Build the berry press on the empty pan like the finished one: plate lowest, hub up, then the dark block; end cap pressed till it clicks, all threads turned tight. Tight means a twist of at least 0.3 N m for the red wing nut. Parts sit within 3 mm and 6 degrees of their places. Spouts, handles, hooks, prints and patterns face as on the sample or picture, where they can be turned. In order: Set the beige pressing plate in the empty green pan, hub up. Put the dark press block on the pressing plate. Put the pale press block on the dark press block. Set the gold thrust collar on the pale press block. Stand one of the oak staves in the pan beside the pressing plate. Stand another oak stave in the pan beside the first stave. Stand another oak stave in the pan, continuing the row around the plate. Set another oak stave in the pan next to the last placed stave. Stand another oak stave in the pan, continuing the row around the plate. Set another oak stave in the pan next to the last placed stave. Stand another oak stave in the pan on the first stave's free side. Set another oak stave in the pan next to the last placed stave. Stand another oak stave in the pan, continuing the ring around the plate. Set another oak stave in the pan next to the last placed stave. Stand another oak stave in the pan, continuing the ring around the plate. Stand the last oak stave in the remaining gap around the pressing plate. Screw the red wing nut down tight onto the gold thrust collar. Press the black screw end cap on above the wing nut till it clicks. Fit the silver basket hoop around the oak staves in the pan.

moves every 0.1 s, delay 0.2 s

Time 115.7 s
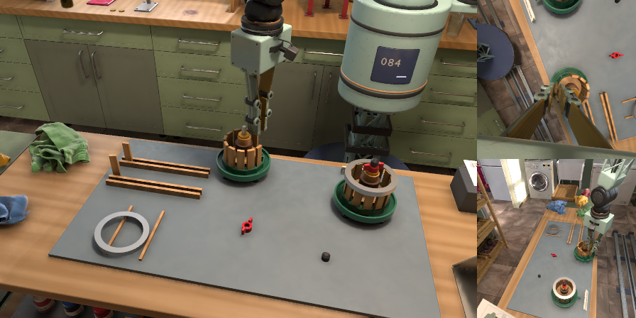C538 R512637461500600499438500422014e538440487

R467481497500492500500
R456496497500492500500
R448507497500493499500
R447510497500493500500
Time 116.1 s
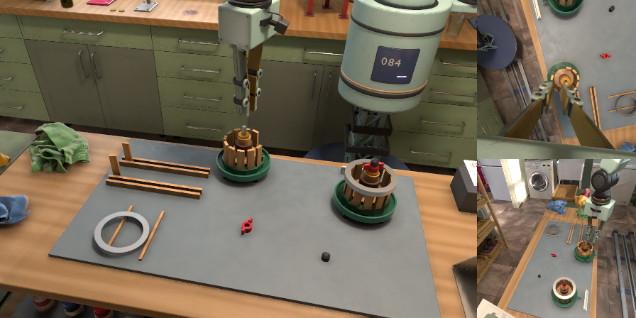C538 R502623461500600499448499415022e542431494

R446510497500493501500
R448511496500493502500
R447511497500493502500
R447511497500492502500
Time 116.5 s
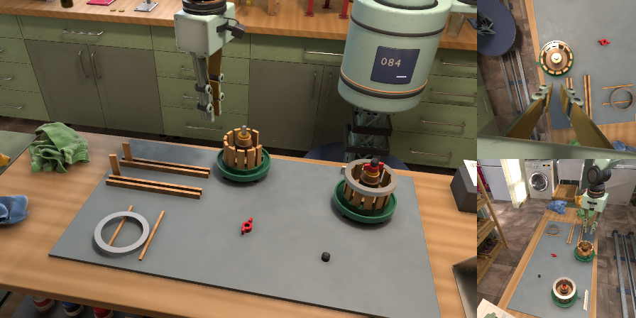C538 R480626459502600500457501410022e530440496

R447511497499492502500
R447511497499493502500
R447511498499493502500
R448511497500493503500
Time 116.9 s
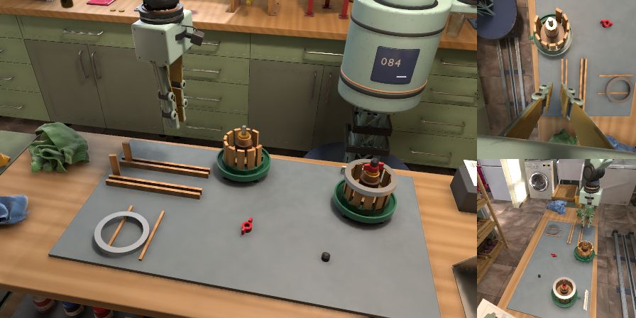C538 R458630458502600500467501406022e518451497

R449511497499493503500
R453512496499494503500
R465519498499494502500
R480525499499495502500
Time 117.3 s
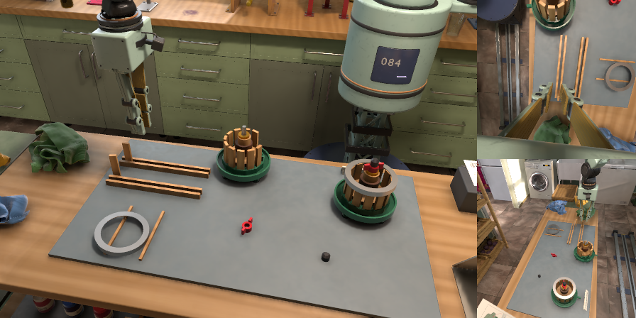C538 R437634457502600500477501403022e507463498

R492527499
R498524499
R501517499
R501510500500500502500
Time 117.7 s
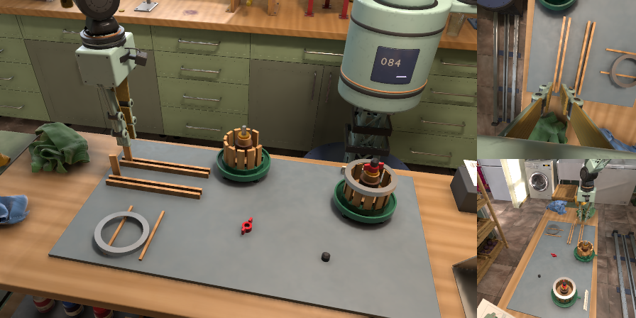C538 R429644457502600500482500402022e500474498

hold
R500501500
hold
hold
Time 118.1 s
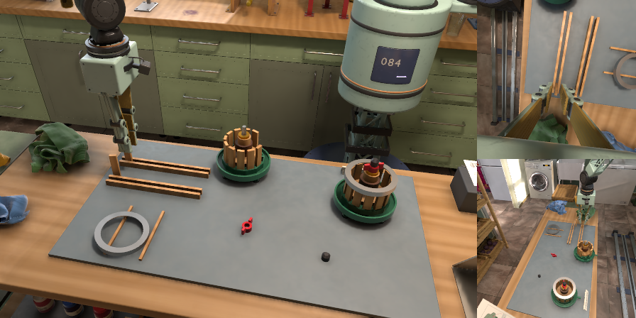C538 R430648457500600500482500402022e499477497

R500500500500500500478
hold
hold
hold
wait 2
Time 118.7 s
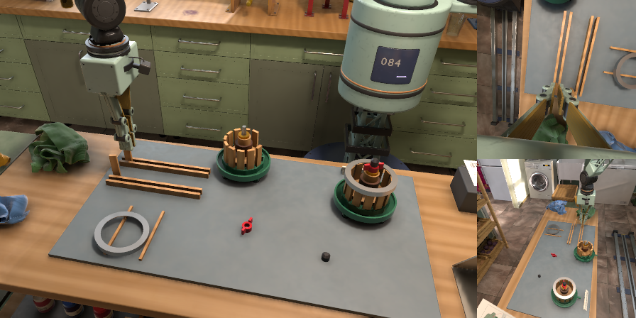C538 R430648457500600500482500402007e499477497

hold
hold
R500497500
R500491500
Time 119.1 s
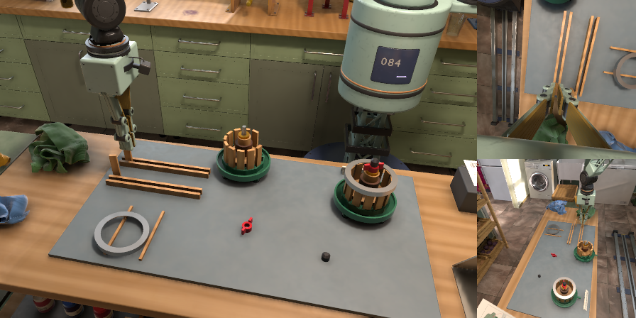C538 R430648457500600500482500402005e499477497

R503480500500502500500
R506468500500506500500
R517461500500510500500
R531463499501512499500
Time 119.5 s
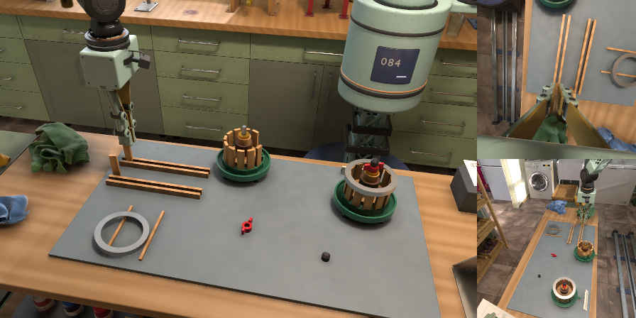C538 R430642457499600500480499402005e501474498

R545471499501513499500
R550477499501513498500
R553480500501512498500
R553481500501512497500
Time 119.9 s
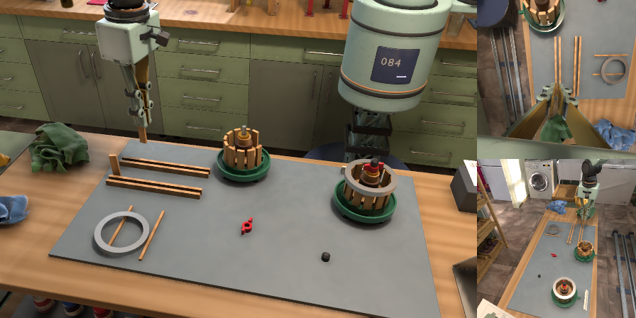C538 R444628456498600499463499407005e511458499

R553481500501512497500
R553480500500512497500
R553481500500512498500
R553481500501512498500
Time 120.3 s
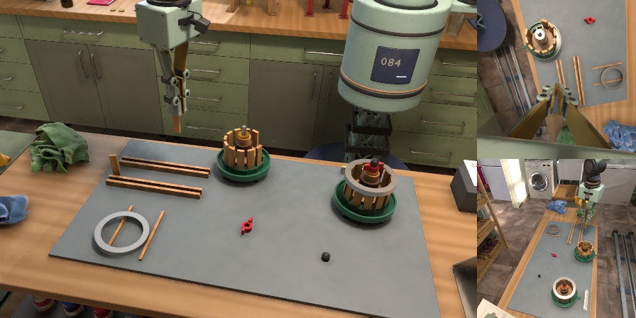C538 R466620456498600499447498415005e524443498

R553481499501512498500
R553481499501512497500
R554485500501514497500
R554493500501516497500
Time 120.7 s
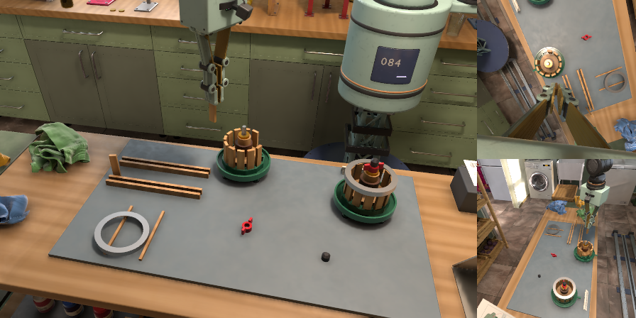C538 R488612456498600499433498426005e539431499

R549508499500517498500
R539527499500517498500
R526543500500517498500
R513550500500515498500
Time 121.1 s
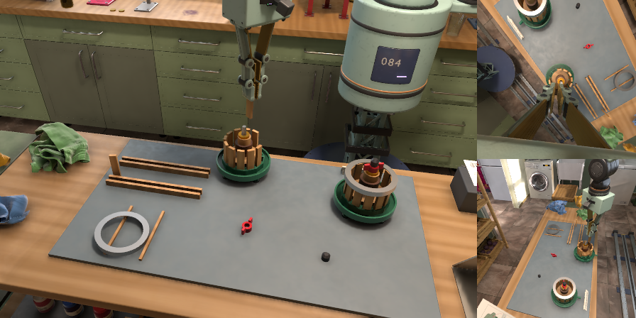C538 R507610456498600500420498440005e551423497

R504546500499511499500
R501537500499508499500
R500524500499505500500
R500514500500503501500
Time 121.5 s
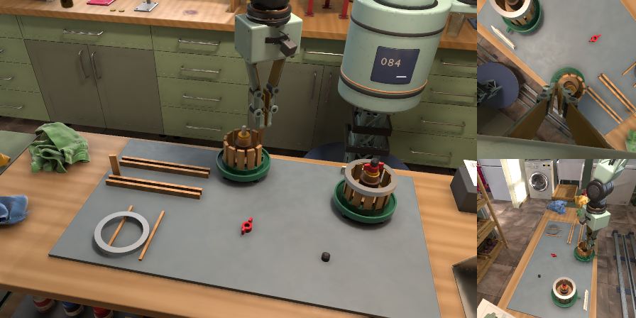C538 R515630456500600501408501460005e545434487

R500506500500502501500
hold
hold
R500500500
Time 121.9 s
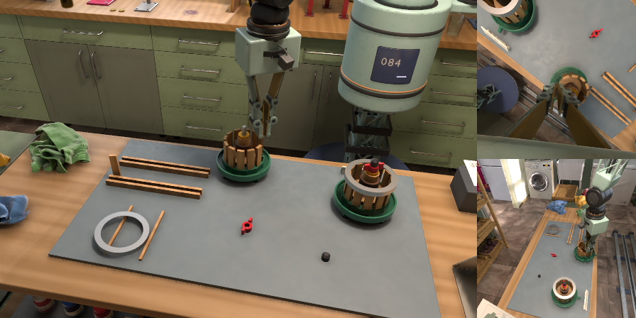C538 R515636456500600500407500464005e542440483

R500501500
hold
hold
hold
R500503500
